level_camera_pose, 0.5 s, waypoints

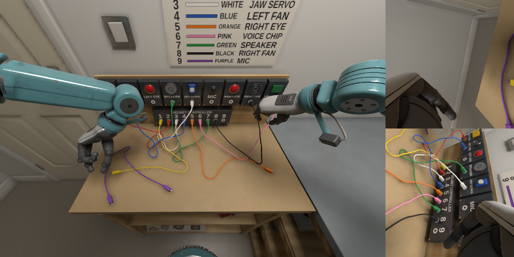R 239 298 328, 23 89 39, -85 -1 52, 11, tips 15 28 124, 16 65 125, 6 43 74. L -275 357 188, -5 79 -61, 100 -1 -10, 11, tips 15 -28 124, 16 -66 125, 6 -43 74. Base. Head 0 46. Camera 494, 0 72 70, 100 0 0
R560575332523589539415499552011t500500500i500500500m500500500 L431589297495579439600499490011t500500500i500500500m500500500 B500500500 E500500

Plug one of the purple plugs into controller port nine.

R568575328524590535418500557011i499500500m500499500 L430606288539574445582499557011 E501500
